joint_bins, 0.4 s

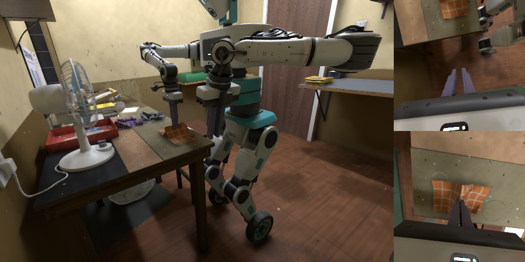R joints 94 24 -108 115 86 -73 91, 356 -62 816, 0 0 -100, 0 -100 0, 3. L joints 69 74 -69 122 93 -85 -44, 371 276 883, 1 -20 -98, -100 2 -2, 16. Torso joints 323. Base. Camera 714 744 1134, -47 -79 -38, -84 53 -6

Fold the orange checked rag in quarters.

135 130 136 131 138 121 127 7 128 128 128 128 128 128 128 33 128 128 128 128
